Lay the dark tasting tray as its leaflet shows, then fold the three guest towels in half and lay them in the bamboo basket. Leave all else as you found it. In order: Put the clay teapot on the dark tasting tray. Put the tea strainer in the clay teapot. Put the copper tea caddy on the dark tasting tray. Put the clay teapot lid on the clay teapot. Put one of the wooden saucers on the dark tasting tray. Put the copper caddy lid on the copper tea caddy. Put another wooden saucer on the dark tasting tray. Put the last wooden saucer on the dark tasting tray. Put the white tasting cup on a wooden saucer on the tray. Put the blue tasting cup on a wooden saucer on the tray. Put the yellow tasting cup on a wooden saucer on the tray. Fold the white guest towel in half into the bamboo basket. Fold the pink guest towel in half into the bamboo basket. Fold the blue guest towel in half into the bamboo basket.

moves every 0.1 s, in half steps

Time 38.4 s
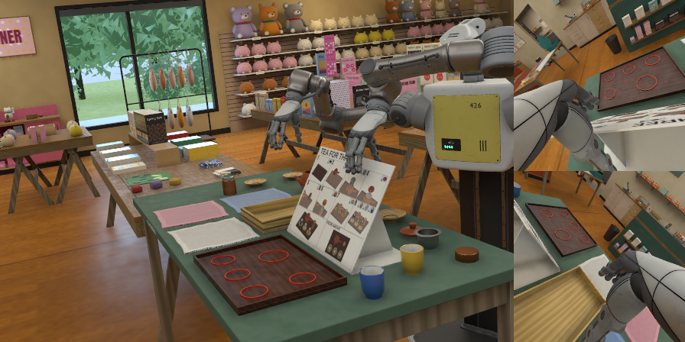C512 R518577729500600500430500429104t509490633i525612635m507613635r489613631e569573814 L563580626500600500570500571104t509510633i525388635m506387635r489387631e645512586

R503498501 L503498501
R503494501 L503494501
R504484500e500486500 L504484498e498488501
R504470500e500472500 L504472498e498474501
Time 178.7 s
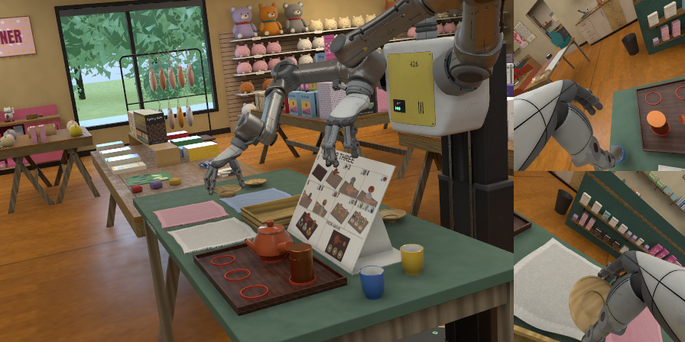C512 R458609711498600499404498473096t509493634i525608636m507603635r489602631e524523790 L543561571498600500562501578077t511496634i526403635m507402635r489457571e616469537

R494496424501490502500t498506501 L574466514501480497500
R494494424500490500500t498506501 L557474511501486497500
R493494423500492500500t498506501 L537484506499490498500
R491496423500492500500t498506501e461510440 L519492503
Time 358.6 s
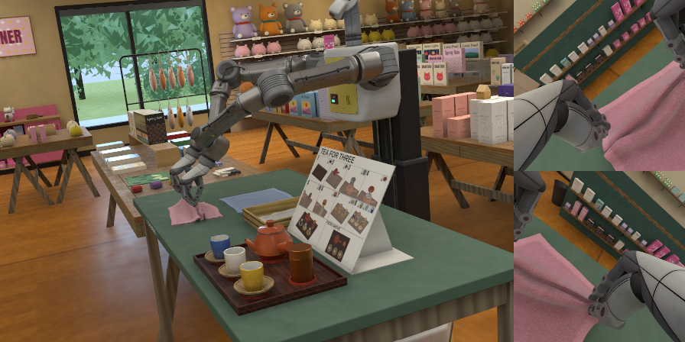C512 R409624784499600500407499462001t516533633i524548634m506551635r489551632e466517854 L424625740499600500597501525000t518456631i525450634m506453634r489449631e511526707

R504472500t504537483 L504472500t503472485m499508495
Rt504537483 Lt503472485i495517490m499504495r500496500
Rt504537483 L504498498t503472485
Rt504537483 Lm500503496
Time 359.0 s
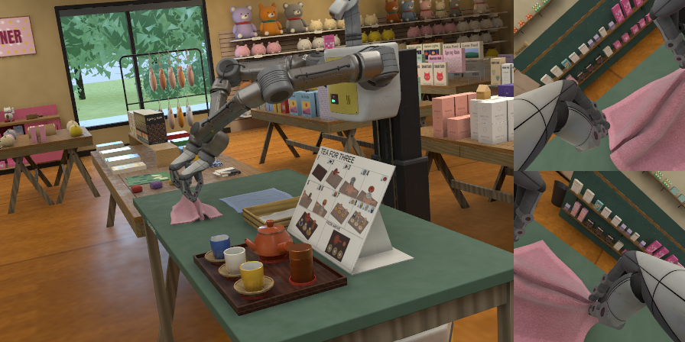C512 R409621784499600500407499462001t516533633i524548634m506551635r489551632e467515855 L424621740499600500597501525000t518455631i525448635m505453632r489447631e511523706

Rt504537483 Lt504482490i497515492m501500499
R504496500t504537483 Lt502491495i498511495m501498501
Rt504537483 Lt500499498i501506497m500496502
Rt504537483 L504498500t500503500i502503499m500493503r500496501
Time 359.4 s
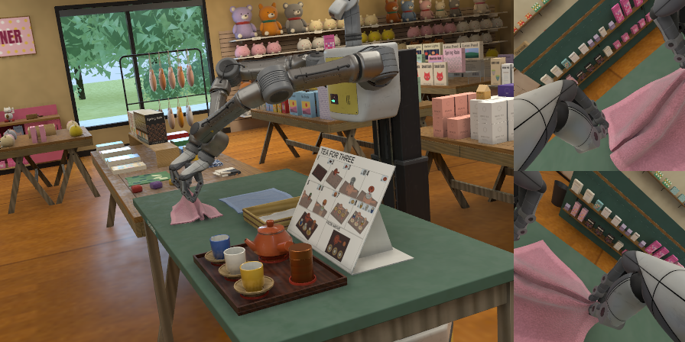C512 R409621784499600500407499462001t516533633i524548634m506551635r489551632e467514855 L424621740499600500597501525000t518455630i524446635m506452632r489445631e511523706

R502498499t504537483 L505502502t497518503i503484503m500478505r500485502
Rt504537483 L508508503t495532503i502465503m500462504r500474501
Rt504537483 L509510505t494534502i503460502m500463501r500472500
Rt504537483 L508510508i499475499
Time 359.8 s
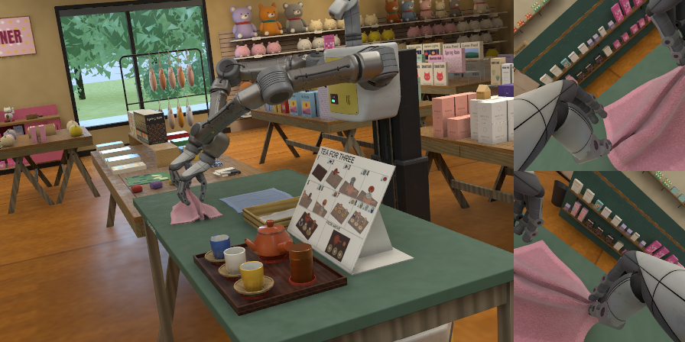C512 R409621784499600500407499462001t516533633i524548634m506551635r489551632e467514855 L425623741499600500597501525050t513483633i527416638m506417637r489421633e511524706

Rt504537483 L508510508501498502500t498510500i498489498r500488499
Rt504537483 L509512507i498498498r500492499
Rt504537483 L509512507
Rt504537483 L507512506t500499501
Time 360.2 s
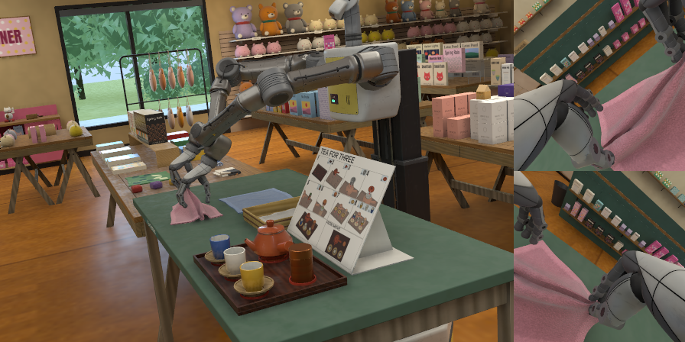C512 R409621784499600500407499462001t516533633i524548634m506551635r489551632e467514855 L426626743498600500597502525070t511493633i525406636m506407636r488407632e511526708

Rt504537483 L507512506t500499500
Rt504537483 L507512506
Rt504537483 L507512506t500499500i500501500
Rt504537483 L506512504
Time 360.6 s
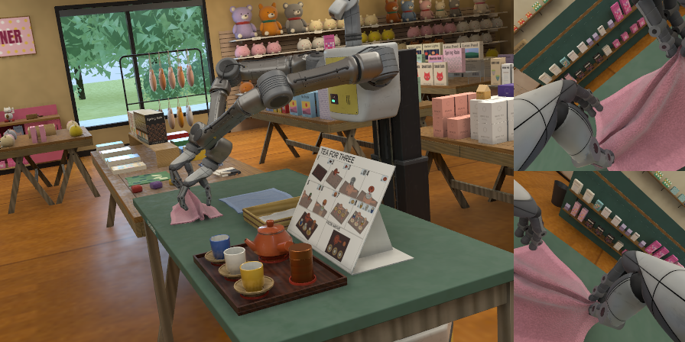C512 R409621784499600500407499462001t516533633i524548634m506551635r489551632e467514855 L426629744498600500597502525069t512492634i525406636m506407636r488406632e511528709

Rt504537483 L506512504
Rt504537483 L505512502
Rt504537483 L505514502
Rt504537483 L504514500
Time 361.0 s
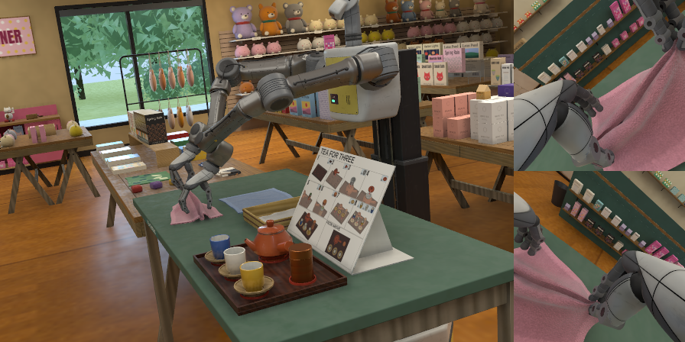C512 R409621784499600500407499462001t516533633i524548634m506551635r489551632e467514855 L427632745499600500597501525068t512491634i525407636m506407636r488406632e511531711

Rt504537483 L504512500
Rt504537483 L504512500
Rt504537483 L504514500
Rt504537483 L504512498
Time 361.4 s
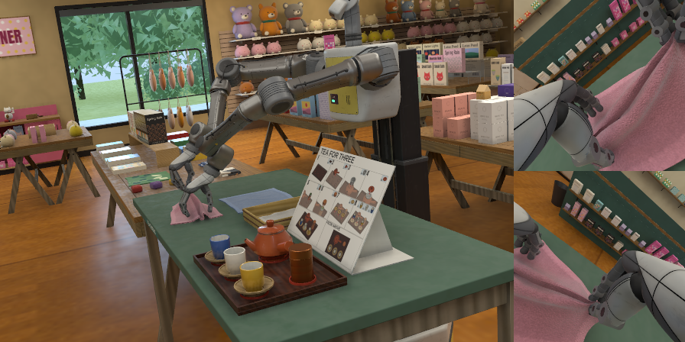C512 R409621784499600500407499462001t516533633i524548634m506551635r489551632e467514855 L427635745498600500597501525068t512491634i525407636m506407636r488406632e511533712

Rt504537483 L504508498
Rt504537483 L504502498
Rt504537483
Rt504537483
Rt504537483
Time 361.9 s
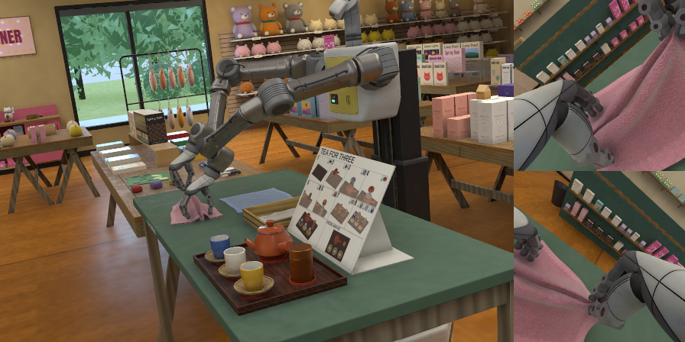C512 R409621784499600500407499462001t516533633i524548634m506551635r489551632e467514855 L427637745498600500597502525068t512491634i525407636m506407636r488406632e511535712

Rt504537483
Rt504537483
Rt504537483
Rt504537483 L507498497
Rt504537483 L507496495
Rt504537483
Rt504537483
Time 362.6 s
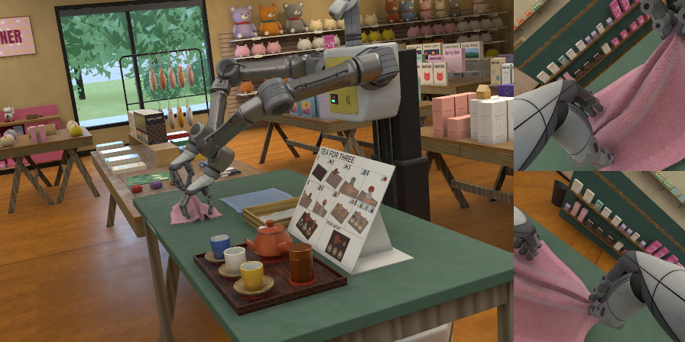C512 R409621784499600500407499462001t516533633i524548634m506551635r489551632e467514855 L427637745498600500597502525068t512491634i525407636m506407636r488406632e511534712

Rt504537483
Rt504537483
Rt504537483 L504500500
Rt504537483 L504502500
Rt504537483 L504502500
Rt504537483 L504502498
